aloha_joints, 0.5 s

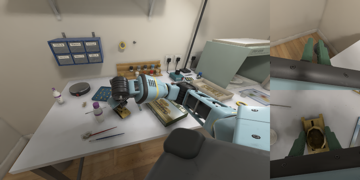R joints 98 49 -61 116 -132 100 54, 568 -283 57, 44 -20 -87, -5 -98 20, 44. L joints 67 6 -18 130 -21 -103 -157, 581 244 182, 86 30 -42, 33 -94 0, 11. Torso joints 279. Base. Head -45 35. Camera 214 -62 447, 58 -58 -57, -71 -71 0
[1.173, 0.109, -0.315, 2.271, -0.375, -1.795, -2.734, 0.10, 1.713, 0.860, -1.071, 2.018, -2.302, 1.742, 0.948, 0.40, 0.279, 0.000, 0.000, 0.000, -0.785, 0.610]

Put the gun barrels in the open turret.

[1.173, 0.109, -0.315, 2.271, -0.375, -1.795, -2.734, 0.10, 1.714, 0.860, -1.069, 2.018, -2.300, 1.744, 0.948, 0.55, 0.279, 0.000, 0.000, 0.000, -0.783, 0.611]
